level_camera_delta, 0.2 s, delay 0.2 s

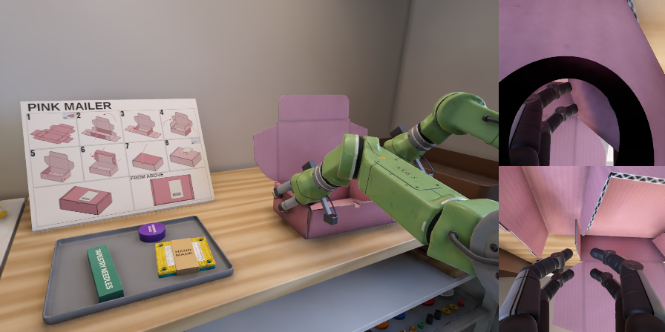R 330 249 787, -36 71 61, -87 -1 -50, 25, tips 18 -21 147, 18 21 146, -18 21 147, -18 -21 146. L 104 305 708, -37 64 68, -88 1 -48, 24, tips 19 18 145, 18 -22 146, -18 -12 143, -18 16 144. Base. Camera 353, 1 29 96, 100 -3 0

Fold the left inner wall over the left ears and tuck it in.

R500500500500500500499t500501500i500500500m500500500r500500500 L500517499499500500484t500489496i500518494m500512495r500487495 B500500500
